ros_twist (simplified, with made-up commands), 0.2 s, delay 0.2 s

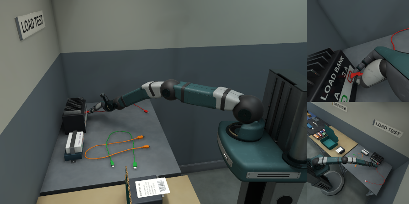R 816 -445 56, 89 14 -43, 7 -98 -17, 0, tips 9 39 123, 16 59 126, 6 45 63. Base. Camera 425 793 705, 0 -90 -43, -100 0 0

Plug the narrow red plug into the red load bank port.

twist: {linear: {x: -0.003, y: -0.003, z: 0.021}, angular: {x: 0.00, y: 0.00, z: 0.00}}
gripper: {position: 0.000}
thumb: {thumb_x: 0.000, thumb_y: 0.000, thumb_z: 0.000}
index: {index_x: 0.000, index_y: 0.000, index_z: 0.000}
middle: {middle_x: 0.000, middle_y: 0.000, middle_z: 0.000}
cmd_vel: {linear: {x: 0.000, y: 0.000}, angular: {z: 0.00}}
